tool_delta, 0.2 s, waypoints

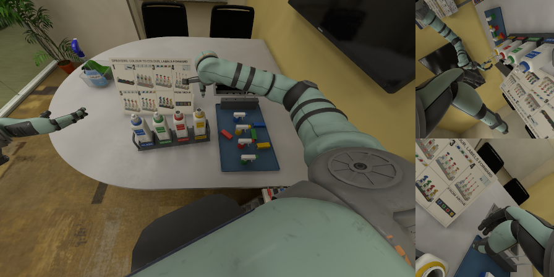R -7 414 518, -1 100 2, -4 -2 100, 22, tips 12 22 104, 20 57 106, 5 56 105. L -398 308 276, -3 34 94, -100 0 -3, 81, tips 13 10 103, 18 -89 104, 3 -90 105. Base. Head -24 53. Camera 649, 3 84 54, 100 -4 0

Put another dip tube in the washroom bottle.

R443528501501499504501t500500500i500500500m500500500 L500500500500500500500t500500500 B500500500
